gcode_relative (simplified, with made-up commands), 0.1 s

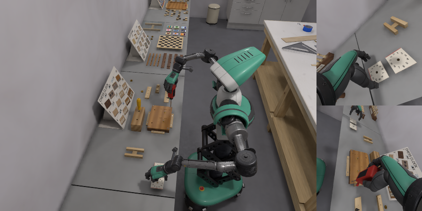R 400 -156 1086, 1 0 -100, 51 86 0, 36, tips 16 21 124, 21 71 125, 4 72 125, -12 70 122, -28 68 109. L 424 476 944, 0 0 -100, -100 0 0, 84, tips 15 3 125, 24 -96 125, 6 -96 125, -10 -40 66, -21 -39 60. Base. Camera 334 1166 2155, 9 -73 -68, -99 -13 1

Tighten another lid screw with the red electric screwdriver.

T1 G91 G1 X0.1 Y0.2 Z-3.0 A0.0 B0.0 C0.0 S20.6
T2 G91 G1 X0.0 Y0.0 Z0.0 A0.0 B0.0 C0.0 S83.3
